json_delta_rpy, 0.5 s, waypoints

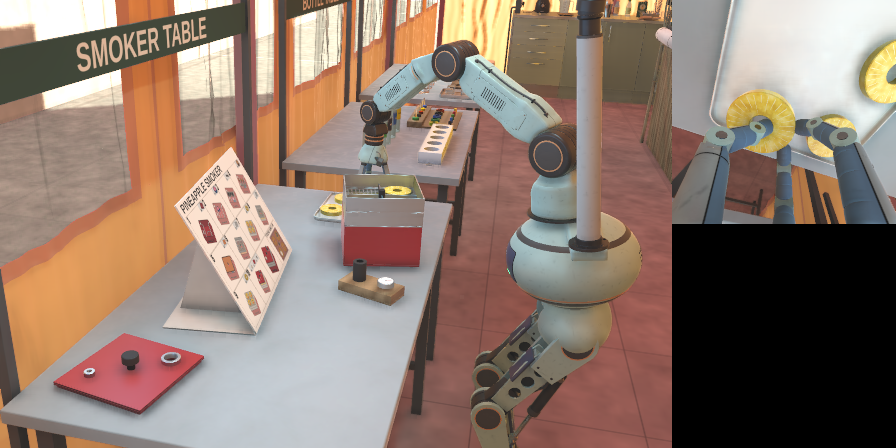R 504 -323 56, 1 0 -100, 99 -11 1, 26, tips 0 -22 146, 18 10 146, -18 10 146. Base. Camera 149 1821 785, 20 -91 -37, -97 -22 2

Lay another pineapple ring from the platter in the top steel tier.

{"arm": {"position": {"x": -47.6, "y": 144.8, "z": 129.0}, "rotation": {"roll": -2.2, "pitch": -5.4, "yaw": -9.7}, "grip": 0.08, "thumb": {"thumb_x": 0.0, "thumb_y": 6.4, "thumb_z": -2.3}, "index": {"index_x": -7.0, "index_y": -6.0, "index_z": -4.0}, "middle": {"middle_x": 8.0, "middle_y": -5.2, "middle_z": -3.7}}, "base": {"forward": 0.1, "left": -0.1, "turn_left": 0.0}}
